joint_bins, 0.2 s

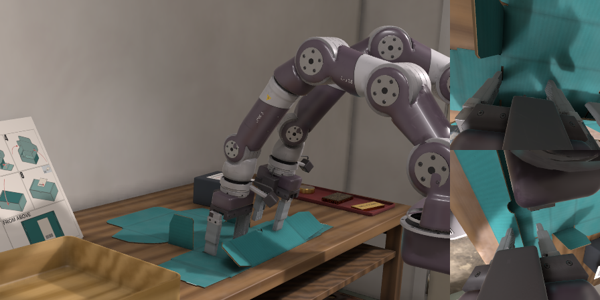R joints -28 40 14 89 -12 27 -50, 494 21 53, 21 0 -98, 98 -4 21, 47. L joints -6 40 24 80 -1 28 4, 532 139 17, 14 -1 -99, -5 -100 0, 94. Torso joints 632. Base. Camera -269 1376 503, 54 -82 -18, -83 -56 5

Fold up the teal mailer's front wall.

128 130 128 126 128 127 128 126 128 128 128 128 128 128 128 255 128 128 128 128
